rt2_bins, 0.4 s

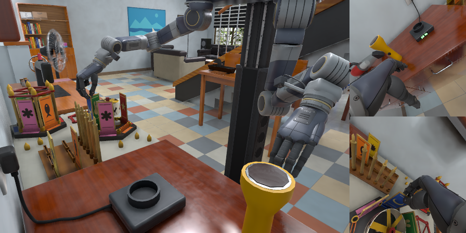R 564 -357 928, 8 0 -100, 100 0 8, 0, tips 15 41 125, 23 55 125, 6 55 126, -10 43 56, -22 42 51. L 350 379 894, 0 0 -100, -100 0 0, 96, tips 15 12 123, 21 -106 124, 4 -106 125, -13 -107 122, -28 -104 102. Base. Camera 829 547 1181, -59 -72 -37, -78 63 1

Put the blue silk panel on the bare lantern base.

0 124 129 125 128 128 132 255 128 128 128 128 128 128 128 128 128 128 128 128 128 128 128 128 128 128 128 128 128 0 128 128 128 128 128 128 128 128 128 128 128 128 128 128 128 128 128 128
